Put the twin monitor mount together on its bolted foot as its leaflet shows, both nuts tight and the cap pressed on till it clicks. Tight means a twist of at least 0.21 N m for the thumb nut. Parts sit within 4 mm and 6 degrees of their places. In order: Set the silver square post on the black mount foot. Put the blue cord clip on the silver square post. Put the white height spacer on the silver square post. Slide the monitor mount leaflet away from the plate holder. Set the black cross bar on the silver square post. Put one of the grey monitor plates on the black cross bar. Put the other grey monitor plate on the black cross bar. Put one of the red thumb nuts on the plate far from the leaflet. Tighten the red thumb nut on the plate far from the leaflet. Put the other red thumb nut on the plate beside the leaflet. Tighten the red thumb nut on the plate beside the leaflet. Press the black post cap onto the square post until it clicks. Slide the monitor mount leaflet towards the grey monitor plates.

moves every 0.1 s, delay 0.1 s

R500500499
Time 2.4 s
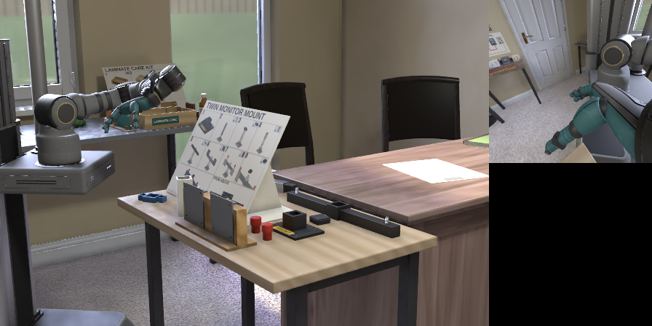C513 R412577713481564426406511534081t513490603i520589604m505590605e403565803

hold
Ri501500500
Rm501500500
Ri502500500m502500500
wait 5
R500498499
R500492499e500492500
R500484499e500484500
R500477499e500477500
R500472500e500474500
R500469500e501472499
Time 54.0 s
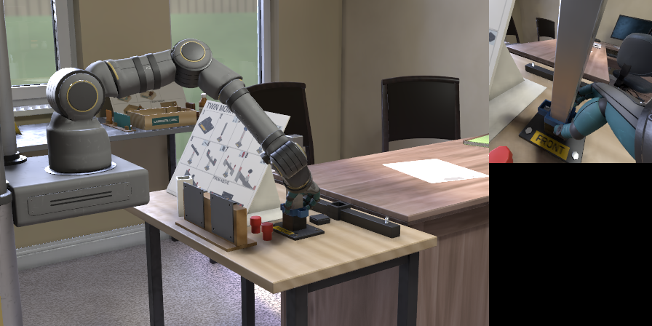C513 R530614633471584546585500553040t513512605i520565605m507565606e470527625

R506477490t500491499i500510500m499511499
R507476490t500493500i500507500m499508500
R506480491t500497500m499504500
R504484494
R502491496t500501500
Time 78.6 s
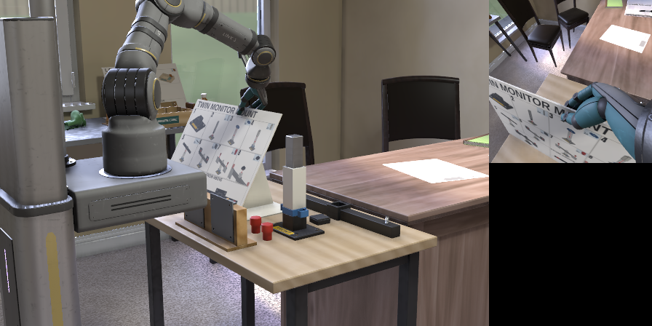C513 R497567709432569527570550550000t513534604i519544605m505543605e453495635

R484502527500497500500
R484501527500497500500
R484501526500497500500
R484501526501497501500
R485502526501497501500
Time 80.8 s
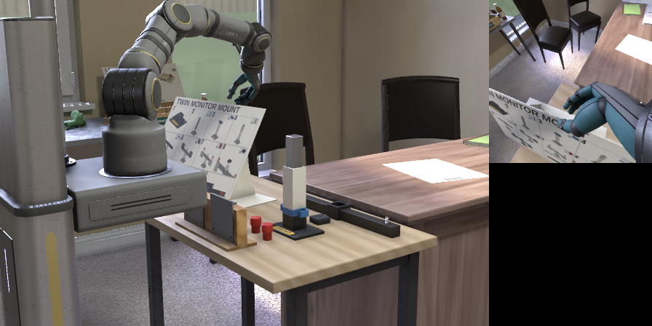C513 R493559727430569521566550556023t513521604i519556605m505556605e458505641

R505496498
hold
hold
R512493492498497500500t500499500i500502500m500502500
R525486485497495499500t500493500i500508500m500507500
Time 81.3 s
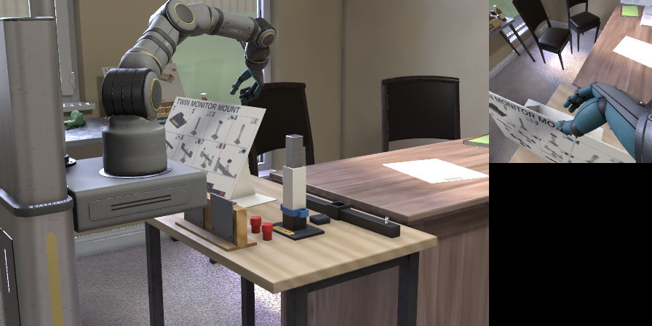C513 R495557726430569521566550556026t513520605i520558606m505559605e459505641

R540485474497495498500t500488500i500513500m500513500
R546490466498496498500t500486500i500514500m500514500
R549497460499496498500
R548504457500497498500e523504490
R547512456501498498500e519503490
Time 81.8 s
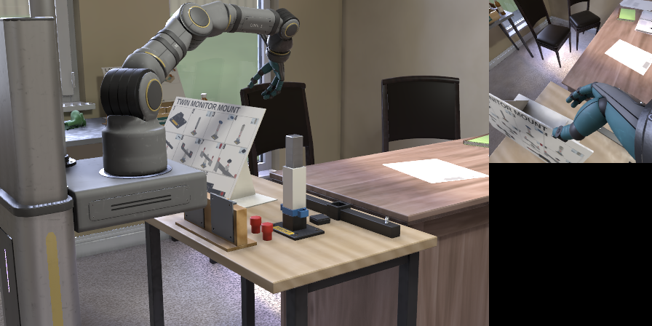C513 R512552714431571514563550559053t513507605i520573606m505573605e470507638

R544518456501499498500
R542523457502499497500
R540528458503500497500
R538532459504500497500
R536536459504501497500
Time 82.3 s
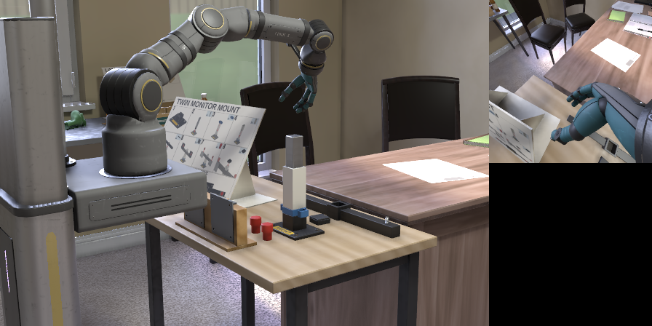C513 R532561695433573514564546561057t513504605i520574606m505575605e479509633

R534539460505501496500
R532541460505502496500
R530542461506502496500e519515488
R529543461507503496500e520518488
R528545462508504495500
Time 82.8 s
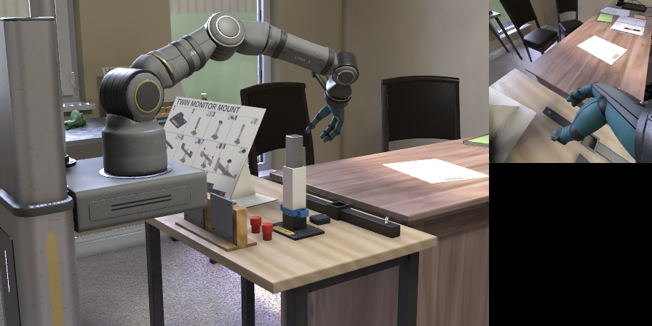C513 R548579677438575522567538564057t513504605i520574606m505575605e488514627

R527546462509504495500
R525547462510505494500
R524546462512506493500
R521543465514508492500
R517539469515509492500
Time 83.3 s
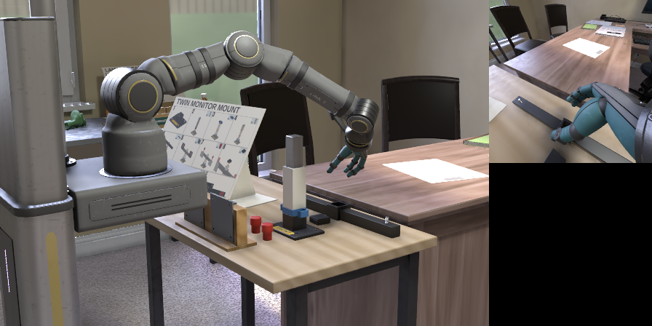C513 R561601660446576537574522563057t513504605i520574606m505575605e499524618

R511529479514508492500
R505518489512507494500e506512489
R501508497508505496500e502505496
hold
R500500500
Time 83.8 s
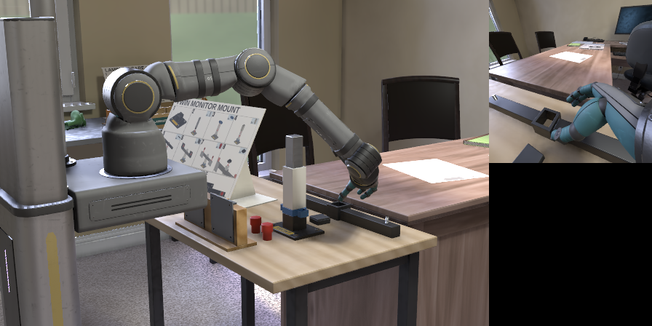C513 R566613652459571558583501556057t513504605i520574606m505575605e504531610

hold
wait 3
R499500501
hold
hold
R500499500
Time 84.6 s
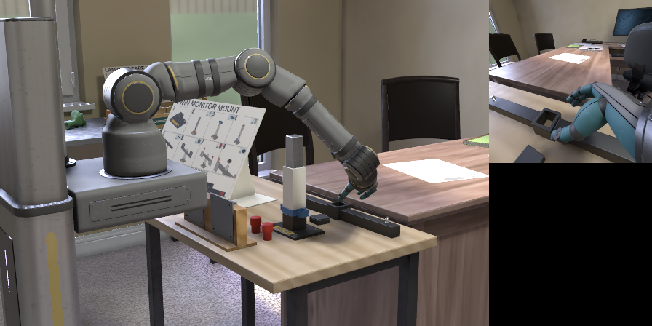C513 R565613652460571559583500556057t513504605i520574606m505575605e504531610

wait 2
R495508506
R490516513
R487522517500499500500
R487522517
R489518515
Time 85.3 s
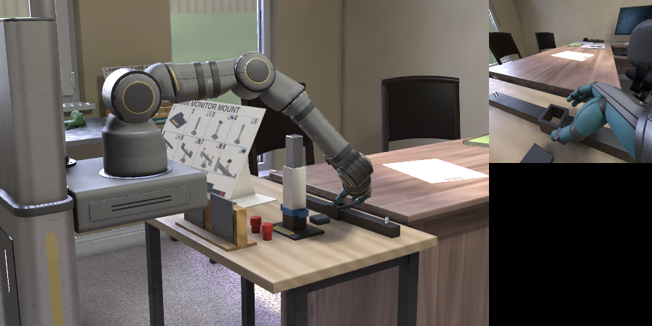C513 R562619657460571558583500556057t513504605i520574606m505575605e504533611

R491514512
R495508506
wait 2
R500500500
hold
Rt500502500i500499500m500497500
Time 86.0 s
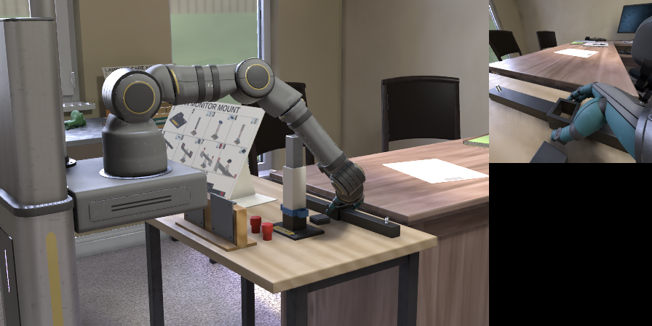C513 R559624661460571558582500557057t513504605i520574606m505575605e503536613

Rt500504500i500497500m500495500
Rt500504500m500495500
Rt500504500i500497500m500495500
Rt500504500i500496500m500495500
Rm500495500
Rt500504500i500496500m500495500
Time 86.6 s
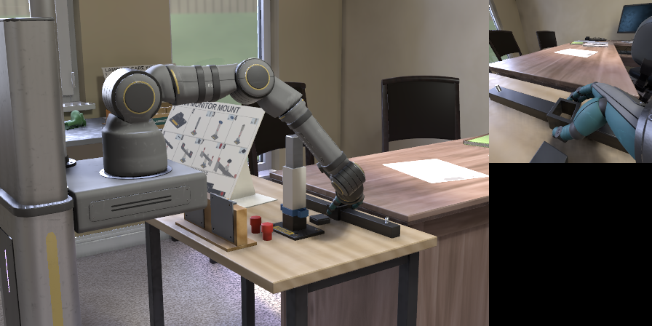C513 R559624661460571558582500557048t513509605i520570606m505568605e503536613

Rt500504500i500495500m500499500
Rt500504500i500495500m500501500
Rt500499500i500494500
Rt501514498i499493499m500491498
Rt502529492i498485497m500484495
R500498500t504541484i498479494m499479492
R500488499m499480493
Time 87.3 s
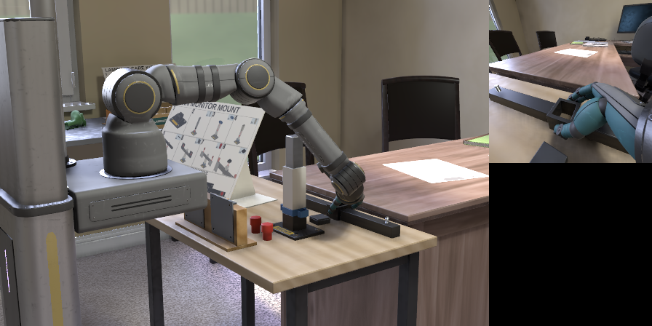C513 R559624661460571558582500557039t513513605i520565606m505565605e503536613

R500475500t504540484i498477494m499478493
R498462503500501499500i498478494
R496455506t506540483m500478492
R491449514499501499500e483456512
R488445521
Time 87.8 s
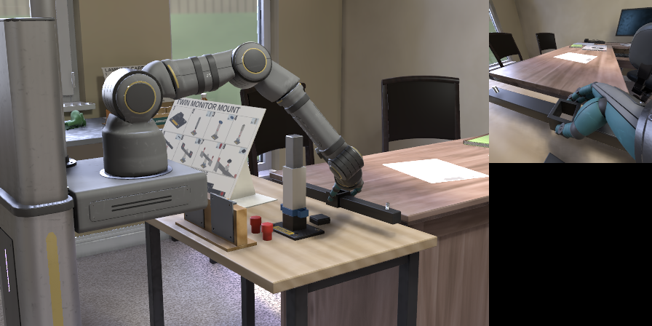C513 R558613662461571558583500556037t511514605i520564606m505565605e501526614

R484444528499501499500
R483445530
R482445531
R482446531
R480446531t508540483
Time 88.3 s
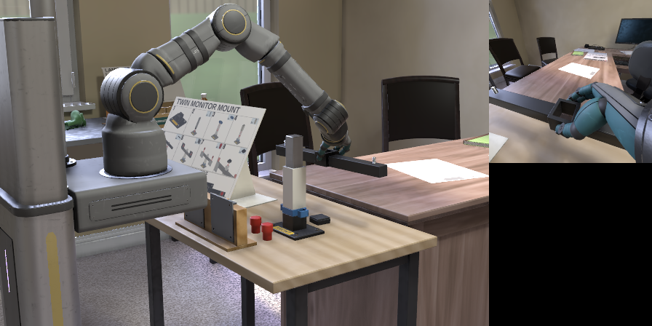C513 R552588674463573558584500554037t511514604i521564606m506565605e489506619

R478447530
R474448529
R471449527
R466451525e466474495
R462454522
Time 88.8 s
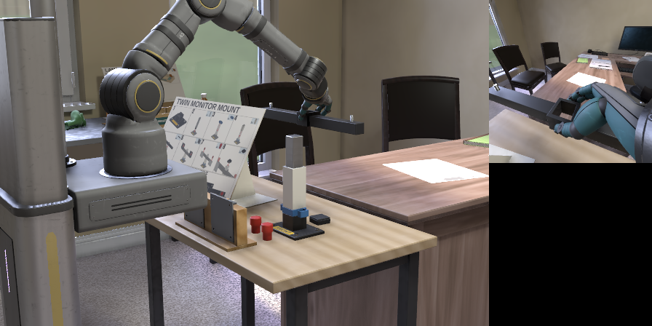C513 R541565688463573558584500554037t513514604i521564606m506564605e476492619

R457458520
R453462516501500501500
R452468512
R455474508501499501500
R463482505
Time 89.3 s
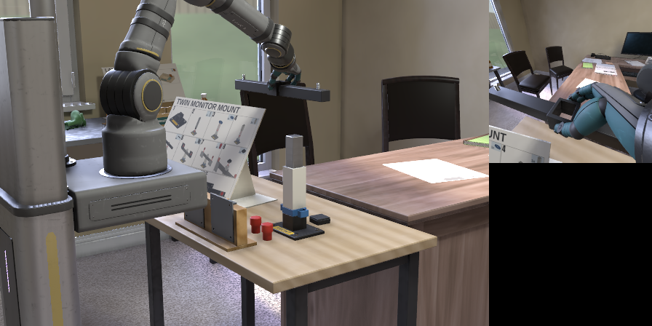C513 R521547697462572558584500554037t513514605i521564606m506564605e460481612

R472487502501499501500
R484493501
hold
hold
hold
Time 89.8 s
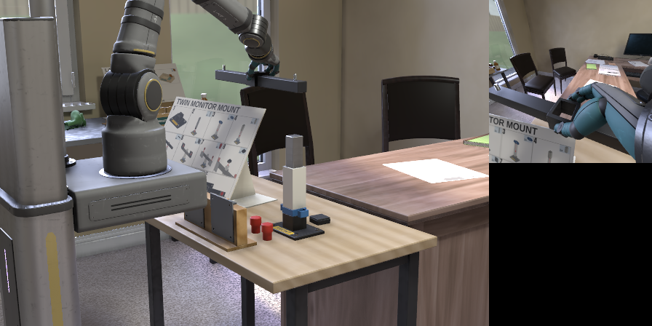C513 R509542699461571559584500555037t513514605i521564606m506564605e454478606

hold
hold
R501498498
R502498498
hold
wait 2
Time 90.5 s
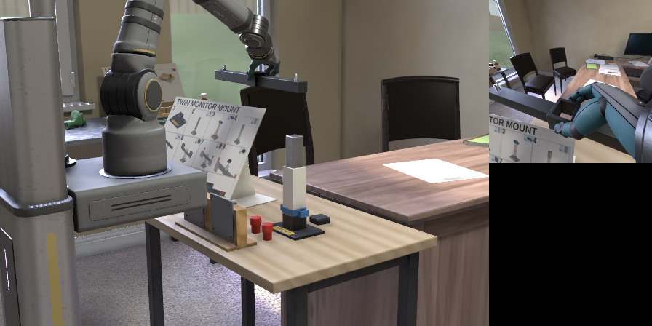C513 R509542699461571559584500555037t513514605i521564606m506564605e455478606

B500499500
B498494500
B495483500
B492471500
R502497495501500500500 B489460500
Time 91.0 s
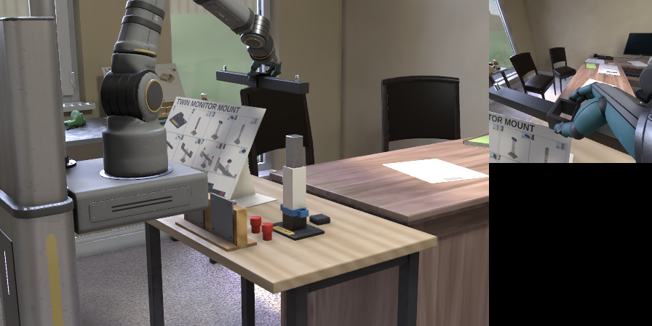C513 R510542695461571558584500555037t513514605i521564606m506564605e456478603

B486451501
B485445501
B484441500
B483438500
B482439501
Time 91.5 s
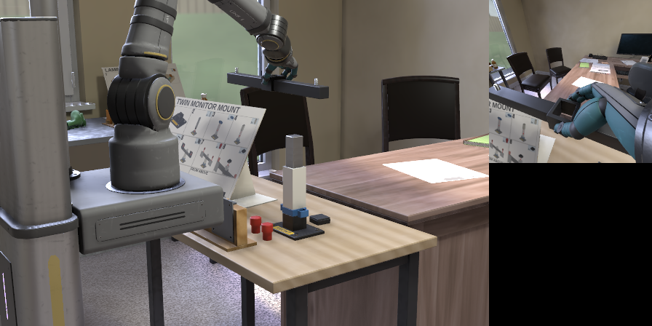C513 R520542666461571559583500555037t513514605i521564606m506564605e464478577

R500498498 B483442501
B486448500
B488456500
B491466500
B494477500
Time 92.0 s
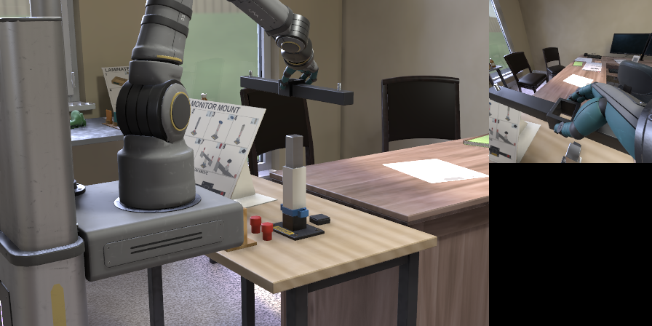C513 R528542638461571559583500555037t513514605i521564606m506564605e473478547

B497489500
hold
hold
hold
hold
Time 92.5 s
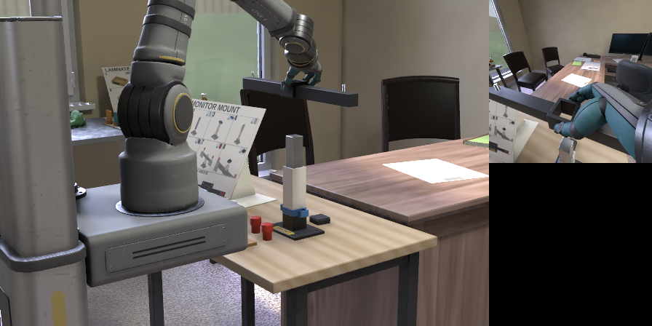C513 R529542634461571559583500555037t513514605i521564606m506564605e475478541

R503511498501500504500
R505526498501500508500
R508538498501500511500
R508540498502500512500
R506535498502501510500
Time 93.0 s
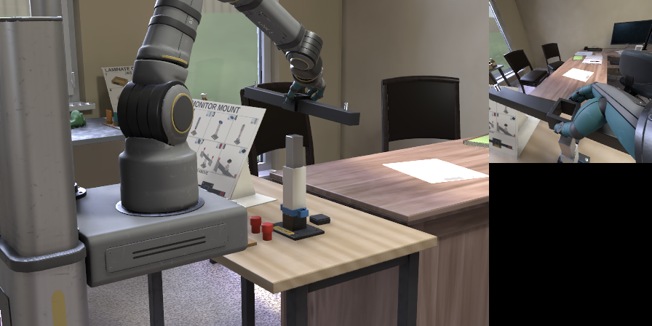C513 R531552634454566560583508555037t513514605i521564606m506564605e479480546

R504526498501501508500
R502514498
R500505499500500502500
hold
R500498499
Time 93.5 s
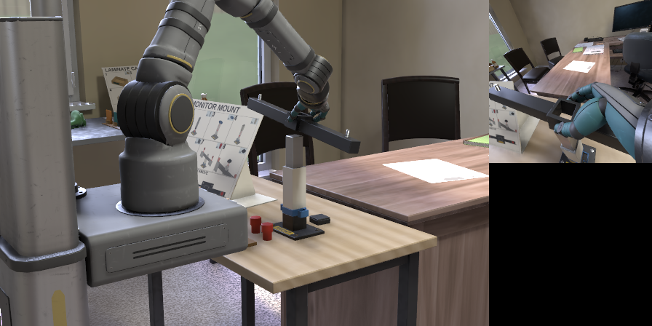C513 R532561634449561561582515555037t513514605i521564606m506564605e484484552

hold
hold
R501501498501500501500
R501503499
R501505499
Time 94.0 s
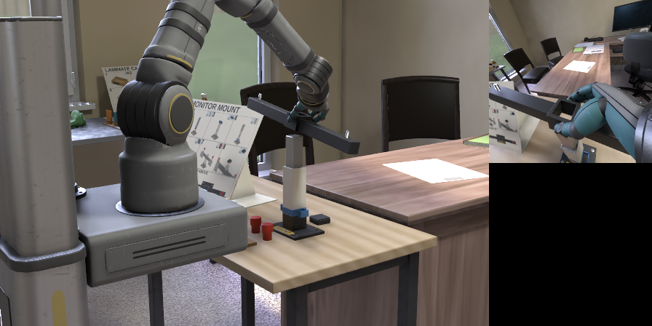C513 R532561634448560561582515555037t513514605i521564606m506564605e484484552

R501505499
R500505499
R500504499
R498502499
R496501499
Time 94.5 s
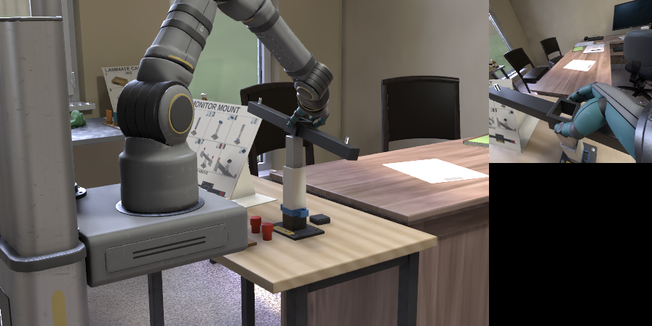C513 R532564634448560561582515555037t513514605i521564606m506564605e486486553

R494499500500500499500
R493499500500500498500
R494499500499500494500
R495500500498500490500
R497501500497500488500
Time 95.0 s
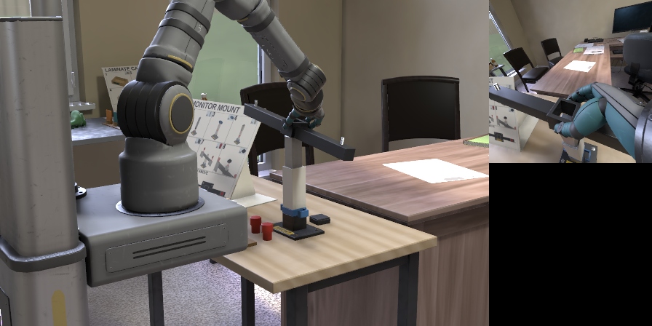C513 R529565634451563561583511555037t513514605i521564606m506564605e484485552

R498503499497500488500
R500504499498500491500
R502506498499500494500
hold
hold
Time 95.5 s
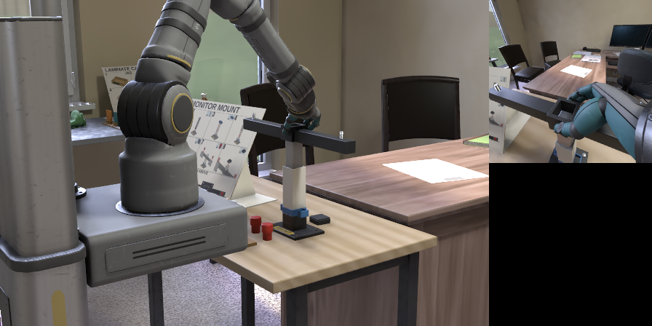C513 R529568634462571559584501554037t513514605i521564606m506564605e482484552

hold
hold
hold
R501509499
R500521500500499499500
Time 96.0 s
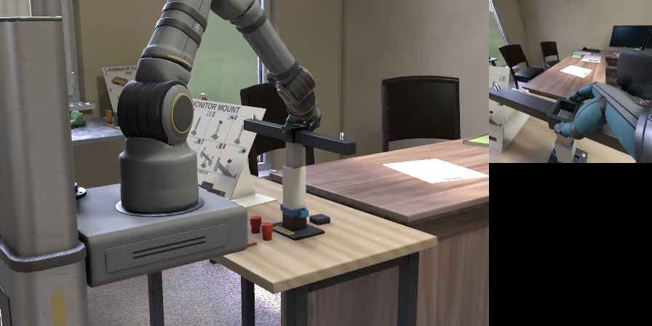C513 R529568634462571559584500554037t513514605i521564606m506564605e482484553

R500530500499499499500
R500531500499499499500
R500527499
R500521499
R500511499
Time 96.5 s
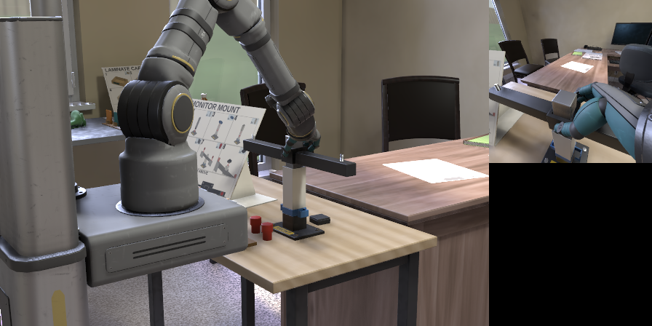C513 R529582635462572557583500556037t514514605i521564606m506564605e485490560

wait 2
Rt503532490i498483496m499483495
R501498498t501511498i499494499m499494499
R501497498t500499500i500501500m500501500
R501495497t500499500i500501500m500501500
R504490494t500499500i500502500m501502500
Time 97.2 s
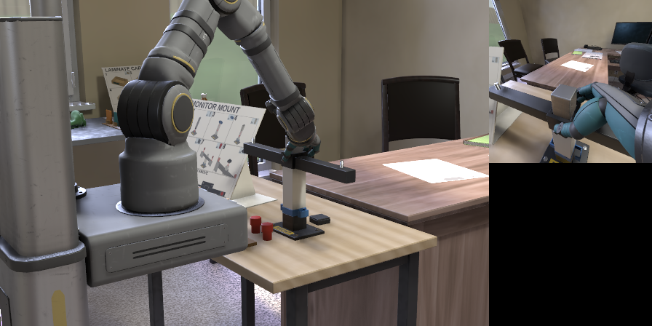C513 R529583635462573557583500555040t513513605i520565606m505565606e486491561

R507484489t501499500i500502500m500502500
R509480487t500495500i500505500m500505500
R509478486t500489499i500510499m500510499
R508481488t499492500i500508500
R506485491t499496500i500504500m500504500
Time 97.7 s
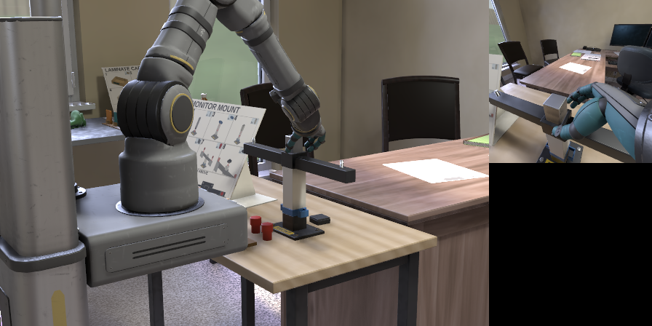C513 R532576630462572558583500555051t514507605i520571606m506571606e485487556

R504492494
R502496497t500501500m499499500
Rt500501500
hold
hold
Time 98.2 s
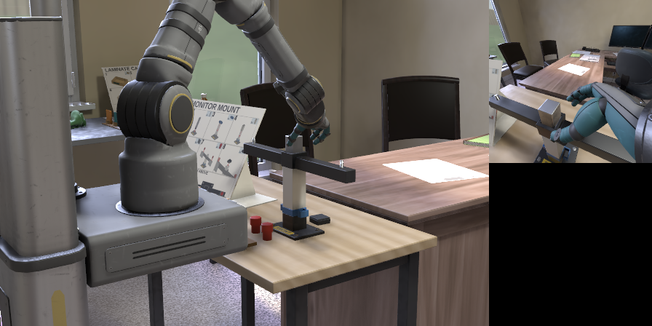C513 R533572628462572557583500555059t513503605i520575605m505575605e485485553

R500487495496505495500t500505500i500495500m500494500
R497473490493510490500t500511500i500490500m500489500
R487458486489514487500t500512500i500489500m500488500
R475452486488515487500t500511500i500488500m500488500
R463453490487513488500t500510500i500488500m500488500
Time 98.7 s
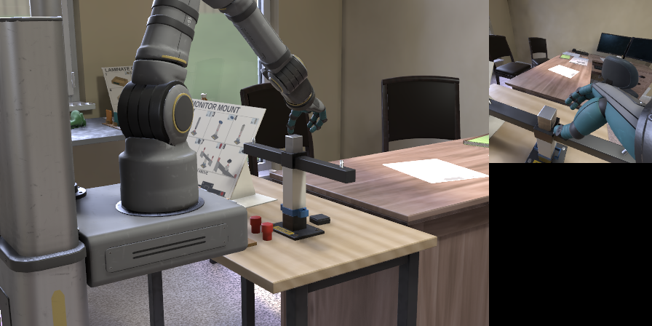C513 R531562624478581554589494545039t513513605i520565606m505564605e477479545

R454459496487511490500t500510500i499494500m500495500
R446473504486508491500t500503500i499494500m500495500
R442488511486506492500t500504500
R442506516487504494500t500503499i500496499m500497499
R445520519489502496500t501514496i499493498m500493498
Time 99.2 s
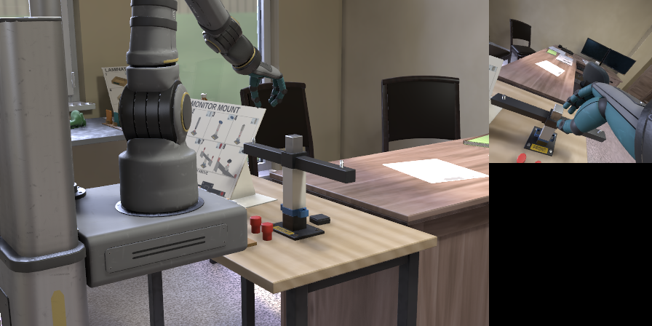C513 R509549625499593537594488533020t513522605i520555606m505555605e466474529

R450532519490500497500t500501500i500499500m500499500
R455538518490498498500t501507498i500496499m500497499
R460544516490497498500t499495502i501503501m500503501
R463547514491496499500e489515542
R465549512491495499500e487518541
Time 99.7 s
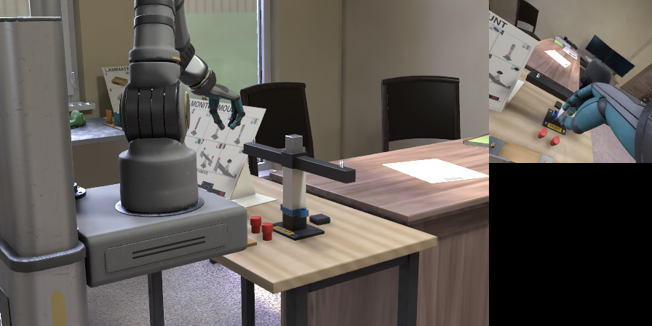C513 R487566632503598521593489536011t513528604i520552605m505552604e464477544

R467549510490493500500e487520539
R471548508490491500500t500499500
R476544506490489501500
R484534504491489501500
R492524502492490501500
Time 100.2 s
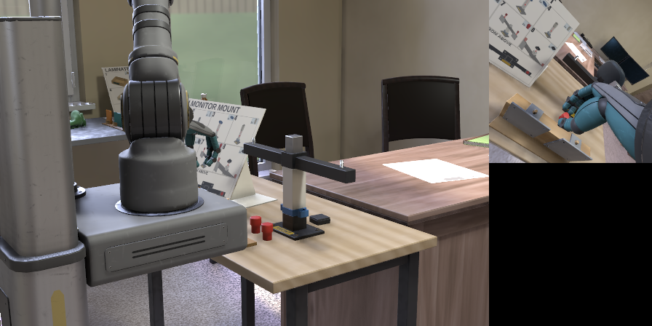C513 R473588636502600506587496549016t512525605i520554605m505554605e458486561

R497512501495493501500
hold
hold
hold
R501508499
R501517499
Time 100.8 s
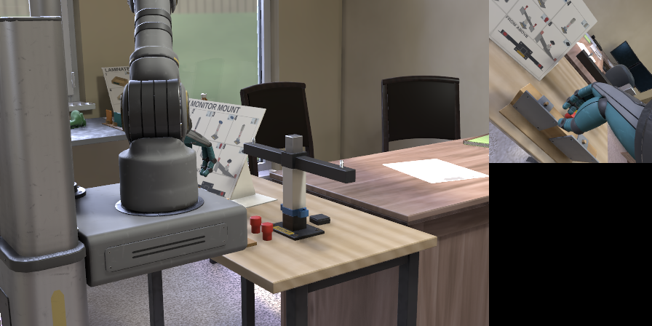C513 R471592636501600500583499556016t512525605i520554605m505554605e459489565

R501522500501500501500
R501521500
R501518499
R501515499
hold
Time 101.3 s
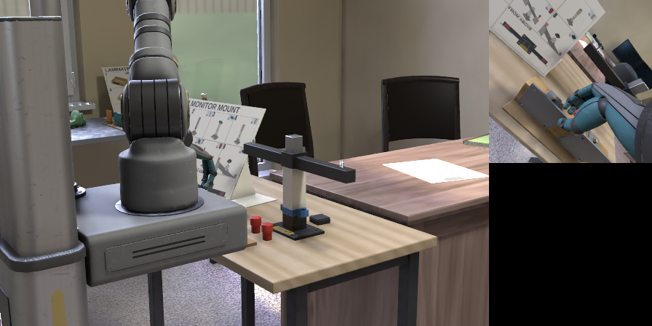C513 R471601636500600500583500556016t512525605i520554605m505554605e457494570

hold
hold
R501500499t500503500i500497500m500498500
Rt500505500i500495500m500496500
Rt500505500i500495500m500495500
Rt500505500i500494500m500495500
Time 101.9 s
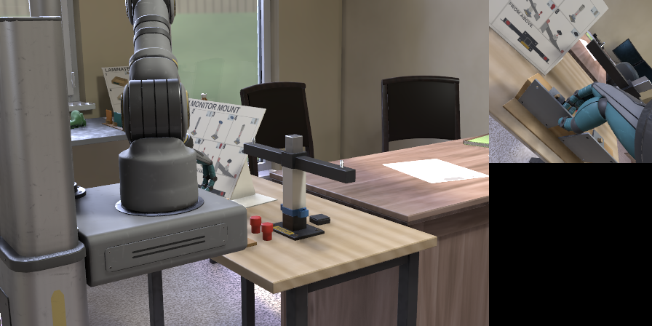C513 R472603636500600501583499556013t512527605i520552606m505552605e457495571

Rt500505500i500494500m500495500
Rt500505500i500494500m500495500
Rt500505500i500499500m500495500
Rt500502500i499497499m500499500
Rt502515493i497491496m500494496
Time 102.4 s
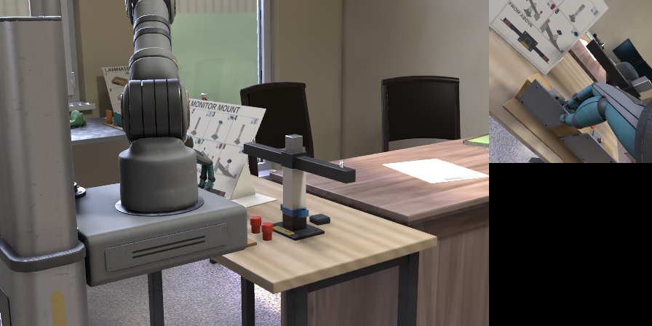C513 R472603636500600501583499556001t513532605i521546606m505545606e457495571

Rt504529484i496483492m499488492
Rt506537475i494479489m498483488
R501498500502500502500t506535477
R502498499505500503500
R502498499507500504500m499484490
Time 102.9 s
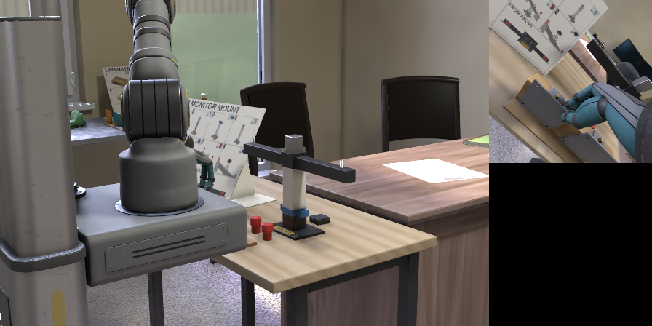C513 R472603636499600502583500556000t513535604i520544606m505544604e457495571

R501498498507500505500m498484490
R501497499507500505500e494496494
R501497498507500505500
R501495498506500504500
R501492499504500503500
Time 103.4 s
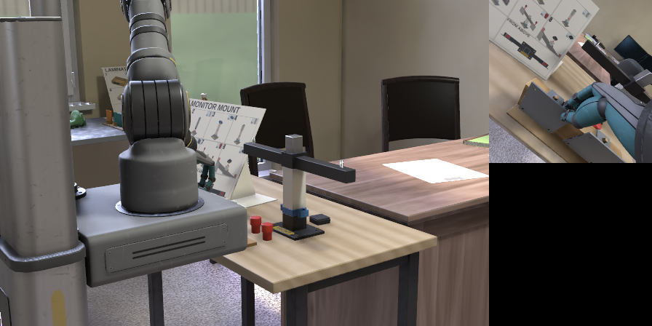C513 R472603636492599513583499556000t513535604i521544606m506544604e455493568

R501490499
R501487500
R501483500498500504500
R501479501495501507500
R500473502493500508500
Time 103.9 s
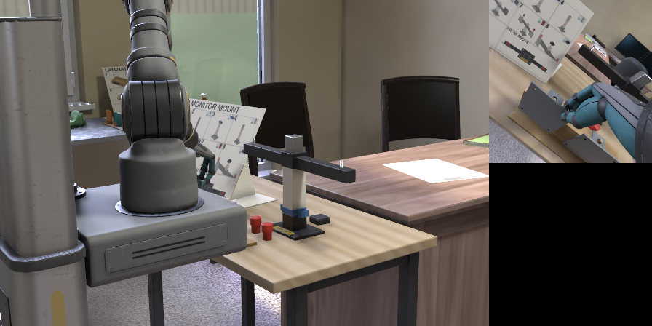C513 R472597636488598514583502555000t513535604i521544606m506544604e456490565

R499468504493500508500
R497459506492499507500
R497452511492499505500
R506452518493499501500
R518459525494499498500
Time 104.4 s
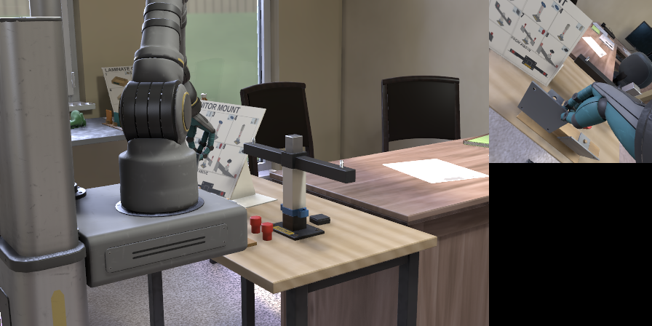C513 R470580639479598502582517554000t513535604i521544606m506544604e466485559

R534473529495499496500
R545486530497499494500
R551493530498499492500e510519522
R551495529499499491500
R547495527500500490500
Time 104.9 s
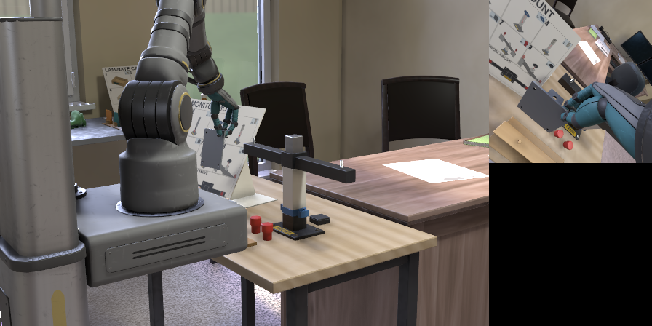C513 R488571653487599495583514554000t513535604i521544606m506544604e472490565

R541495524501500489500
R531498519501500488500
R521500513502500489500
R511501507502500493500
hold
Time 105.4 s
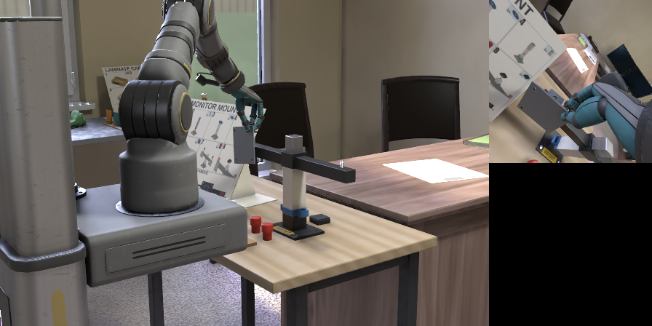C513 R503570662504600495584500554000t513535604i521544606m506544604e474498573

hold
hold
R503501500498500498500
R504504501496500496500
R505505502496500497500
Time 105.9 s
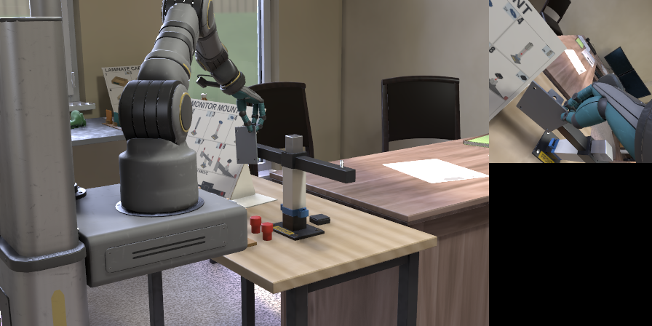C513 R504571663507600494584498555000t513535604i521544606m506544604e474499574

R503505502
R503503501
R501504499
R502502497t504534478
R503501496
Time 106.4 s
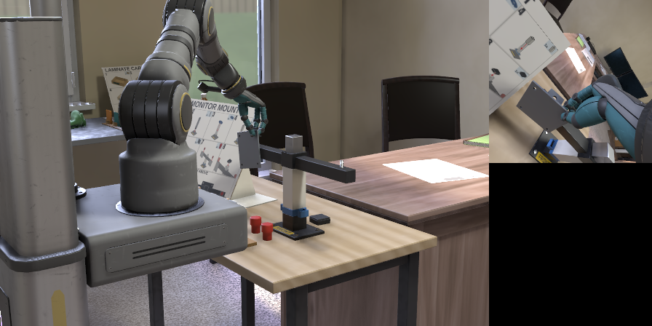C513 R505574663509599491584498555000t513535604i521544606m506544604e474503576

R504500495502500500500
R503501495503500501500
R502501495507500503500
R502502495510500504500
R502503496512499504500
